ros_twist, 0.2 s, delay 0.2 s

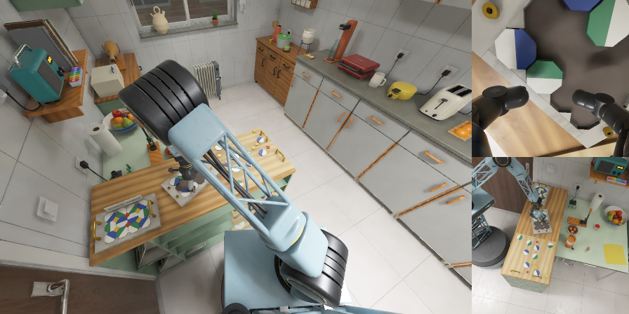R 508 420 55, 0 1 -100, 100 2 0, 53, tips 0 -39 161, 30 122 159, 0 37 164, -30 125 157. Base. Camera 15 201 908, 62 -3 -79, -4 -100 0

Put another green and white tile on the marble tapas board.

twist: {linear: {x: 0.158, y: -0.206, z: 0.006}, angular: {x: 0.00, y: -0.01, z: -0.09}}
gripper: {position: 0.052}
thumb: {thumb_x: 0.000, thumb_y: 0.000, thumb_z: 0.000}
index: {index_x: 0.000, index_y: 0.000, index_z: 0.000}
middle: {middle_x: 0.000, middle_y: 0.000, middle_z: 0.000}
ring: {ring_x: 0.000, ring_y: 0.000, ring_z: 0.000}
cmd_vel: {linear: {x: 0.000, y: 0.000}, angular: {z: 0.00}}
